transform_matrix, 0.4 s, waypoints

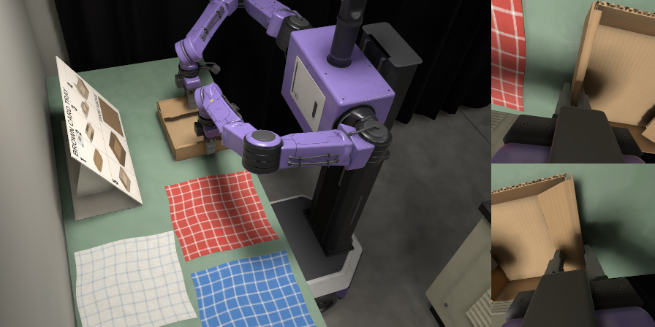R 403 -296 50, 1 0 -100, 4 -100 0, 41. L 393 -88 24, 0 3 -100, 4 -100 -3, 13. Base. Camera 706 937 1185, -26 -60 -75, -94 33 7
right matrix: 0.999 0.039 0.006 0.403 0.039 -0.999 0.005 -0.296 0.006 -0.004 -1.000 0.050; gripper: 0.041
left matrix: 0.999 0.041 -0.002 0.393 0.041 -0.999 0.025 -0.088 -0.001 -0.025 -1.000 0.024; gripper: 0.013
base: 0.000 0.000 0.000

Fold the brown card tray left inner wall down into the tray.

right matrix: 0.999 0.038 0.009 0.404 0.039 -0.998 -0.042 -0.305 0.007 0.042 -0.999 0.036; gripper: 0.035
left matrix: 0.999 0.040 -0.002 0.394 0.040 -0.999 0.031 -0.089 0.000 -0.031 -1.000 0.022; gripper: 0.007
